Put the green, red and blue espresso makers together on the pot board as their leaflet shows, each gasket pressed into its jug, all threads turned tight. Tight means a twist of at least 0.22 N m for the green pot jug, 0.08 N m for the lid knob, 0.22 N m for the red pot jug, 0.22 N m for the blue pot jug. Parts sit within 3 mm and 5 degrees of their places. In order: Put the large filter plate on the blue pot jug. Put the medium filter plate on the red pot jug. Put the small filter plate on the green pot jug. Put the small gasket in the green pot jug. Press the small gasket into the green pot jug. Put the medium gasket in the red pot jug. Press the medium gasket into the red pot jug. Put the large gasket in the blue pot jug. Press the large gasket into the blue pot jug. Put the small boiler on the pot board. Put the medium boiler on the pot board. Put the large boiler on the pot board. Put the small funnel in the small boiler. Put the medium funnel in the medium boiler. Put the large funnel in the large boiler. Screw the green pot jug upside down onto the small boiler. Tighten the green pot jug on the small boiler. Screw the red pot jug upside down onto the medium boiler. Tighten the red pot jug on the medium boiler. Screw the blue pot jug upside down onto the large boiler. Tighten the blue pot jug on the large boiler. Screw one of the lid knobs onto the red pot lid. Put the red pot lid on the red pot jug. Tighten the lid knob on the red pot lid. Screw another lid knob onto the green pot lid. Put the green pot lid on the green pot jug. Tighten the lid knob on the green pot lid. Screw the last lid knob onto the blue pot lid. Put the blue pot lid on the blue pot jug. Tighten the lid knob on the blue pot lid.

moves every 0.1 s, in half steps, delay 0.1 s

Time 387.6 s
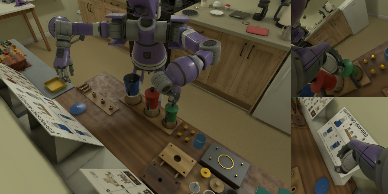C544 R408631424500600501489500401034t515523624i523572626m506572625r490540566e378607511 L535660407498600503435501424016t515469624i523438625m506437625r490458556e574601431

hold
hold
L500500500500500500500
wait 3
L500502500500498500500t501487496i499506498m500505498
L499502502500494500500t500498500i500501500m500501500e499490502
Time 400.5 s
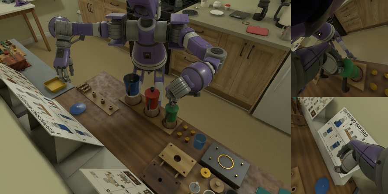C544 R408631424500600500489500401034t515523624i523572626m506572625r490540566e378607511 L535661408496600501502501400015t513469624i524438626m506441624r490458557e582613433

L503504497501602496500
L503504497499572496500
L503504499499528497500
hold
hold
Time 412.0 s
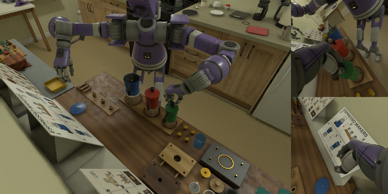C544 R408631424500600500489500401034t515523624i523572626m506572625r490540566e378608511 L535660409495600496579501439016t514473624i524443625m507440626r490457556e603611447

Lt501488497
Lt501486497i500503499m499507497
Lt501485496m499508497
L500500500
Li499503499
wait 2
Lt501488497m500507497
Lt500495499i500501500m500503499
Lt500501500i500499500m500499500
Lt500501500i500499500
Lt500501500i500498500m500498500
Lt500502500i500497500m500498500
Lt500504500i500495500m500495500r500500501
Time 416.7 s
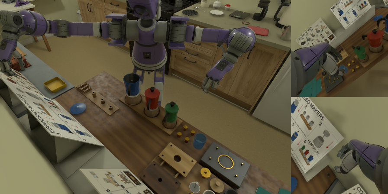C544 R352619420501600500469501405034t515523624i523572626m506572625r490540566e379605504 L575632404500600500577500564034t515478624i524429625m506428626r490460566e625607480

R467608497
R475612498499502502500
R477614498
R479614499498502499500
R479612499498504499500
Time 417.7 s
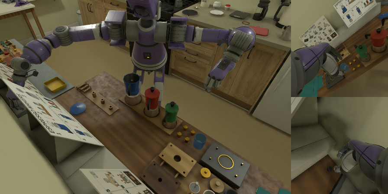C544 R333677418500600500464500407034t515523624i523572626m506572625r490541566e378617503 L576631404500600500573500569034t515478624i524429625m506428626r490460566e626607481

R494532500
hold
hold
hold
hold
R500528500500502500500
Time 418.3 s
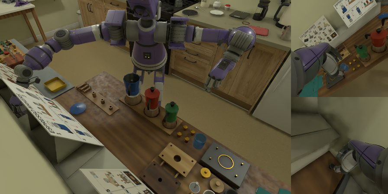C544 R332686418500600500463500407034t515523624i523572626m506572625r490540566e379620500 L577631404500600500573500569034t515478624i524429625m506428626r490460566e626607481

R499554502
R500556500
R500548500
R500532500
R500518500
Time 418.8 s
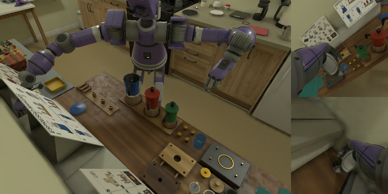C544 R332697418500600500462500407034t515523624i523572626m506572625r490541566e381625497 L576631404500600500573500569034t515478624i524429625m506428626r490460566e626607481

R500510500
hold
hold
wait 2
Rt500502500i500496500m500498500
Rt500504500i500494500m500496500
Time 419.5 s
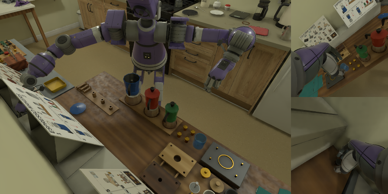C544 R331700418500600500462500407034t515523624i523572626m506572625r490541566e381626496 L577631404500600500573500569034t515478624i524429625m506428626r490460566e626607481

Rm500496500
Rt500504500i500494499m500496500
Rt500503500i500494499m500496500
Rt500503500i500495500m500496500
Rt500504500i500496500m500496500
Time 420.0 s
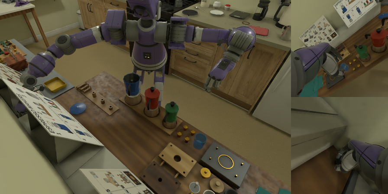C544 R331700418500600500462500407022t515527624i523563625m506566625r490540566e381626496 L576631404500600500573500569034t515478624i524429625m506428626r490460566e626607481

Rt500499500i500502500m500496500
Rm500496500
Rt500502500i500498500m501500500
Rt501511498i500494499m500498499r500500499
Rt501519495i499490497m500495497r500500497
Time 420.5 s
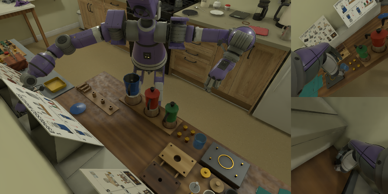C544 R331700418500600500462500407021t515526624i524563625m506562625r490540566e381626496 L576631404500600500573500569034t515478624i524429625m506428626r490460566e626607481

R500496500t502521493i498490496m499491496
R502478501i498490497r500500497
R505458504i498490497m499490496r500500497
R516440514500496500500
R529428525500490500500r500500497
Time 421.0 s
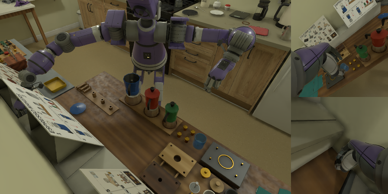C544 R332693419500600500463500407016t515531624i524561625m506562625r490541561e380623499 L576631404500600500573500569034t515478624i524429625m506428626r490460566e626607481

R540422536500486500500r500501497
R552422544500484500500
R564440553501480498500
R572460560501478498500r500501498
R578476566501476498500e508480586
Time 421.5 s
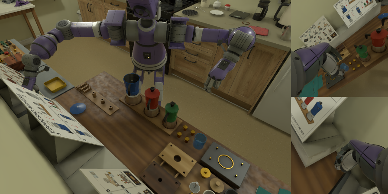C544 R344676429499600500475500403016t515531624i524561625m505562625r490542558e377613520 L577631404500600500573500569034t515478624i524429625m506428626r490460566e626607481

R579486564501474498500e514488579
R566492553501478496500
R549496541501484496500
R525498519
hold
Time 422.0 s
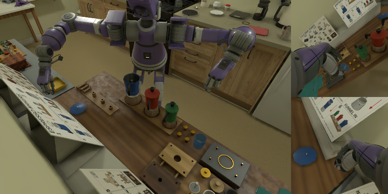C544 R363672445499600500495500400016t515531624i524561625m505562625r490542556e381609539 L577631404500600500573500569034t515478624i524429625m506428626r490460566e626607481

hold
hold
B498502500
B490507500
B480514501
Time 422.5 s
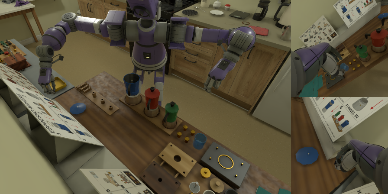C544 R364672445500600500495500400016t515531624i524561625m505562625r490542556e381609540 L577631404500600500573499569034t515478624i524429625m506428626r490460566e626607481

B470521502
B463527502
B458531502
B456532502
Rt501518494i498489496r500501499 B457531502
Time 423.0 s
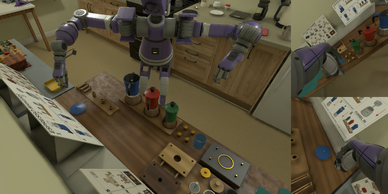C544 R378672460500600500496500400016t515531624i524561625m505562625r490542556e395609554 L592631420500600500572500569034t515478624i524429625m506428626r490460566e640607497

B460529502
B465525502
B473520502
B482513501
B493505500
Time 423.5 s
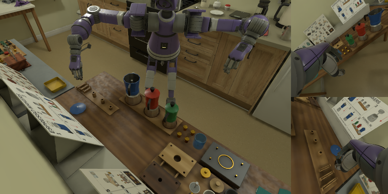C544 R397671479500600500496500400016t515530624i523561625m505562625r490543555e412609572 L611631441500600500572500570034t515478624i524429625m506428626r490460566e658607517

hold
hold
hold
hold
hold
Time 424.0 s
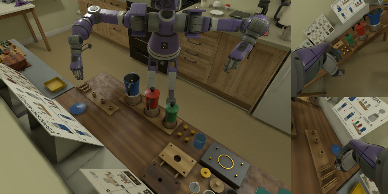C544 R397672479500600500496500400016t515530624i523561625m505562625r490543555e413609574 L611631441500600500572500570034t515478624i524429625m506428626r490460566e659607518

hold
hold
R495504460
R492508421
R490512403
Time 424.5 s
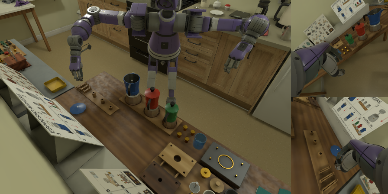C544 R397672474500600500496500400016t515530624i523561625m505562625r490543555e413610571 L611631441500600500572500570034t515478624i524429625m506428626r490460566e659607518

R488512402
R490518409
R490528414
R491542418
R492554427
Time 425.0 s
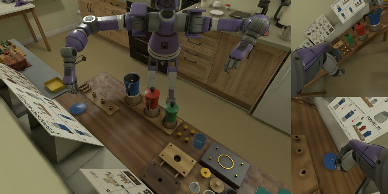C544 R394678448501600501497501400016t515530624i523561625m505562625r490543555e411616545 L611631441500600500572500570034t515478624i524429625m506428626r490460566e659607518

R492548444
R494534462
R497518478
hold
hold
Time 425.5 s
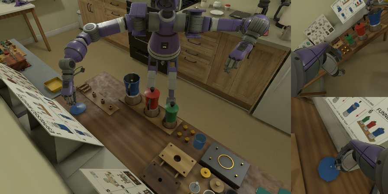C544 R393687437500600500496500400016t515530624i523561625m505562625r490543555e414622529 L611631441500600500572500570034t515478624i524429625m506428626r490460566e659607518

hold
hold
R506518506499500502500e498496506
R511536512
R506532508497500501500
R501522504
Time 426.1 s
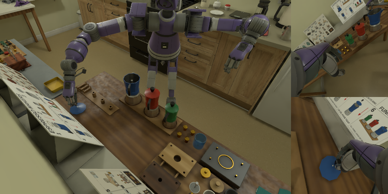C544 R394691438499600500496500400016t515530624i523561625m505562625r490543555e414622530 L611631441500600500572500570034t515478624i524429625m506428626r490460566e659607518

R500512500
R500508500
R500504500
hold
hold
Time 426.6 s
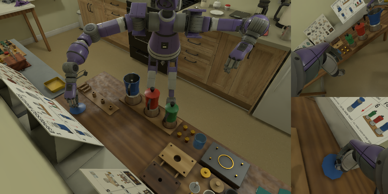C544 R394695439499600499496499400016t515530624i523560625m505562625r490543555e414623530 L611631441500600500572500570034t515478624i524429625m506428626r490460566e659607518

hold
R501502498
R500504500500506500500
R499506502501534503500
R499506502504562508500
R500506500503586503500
R501504498498600495500
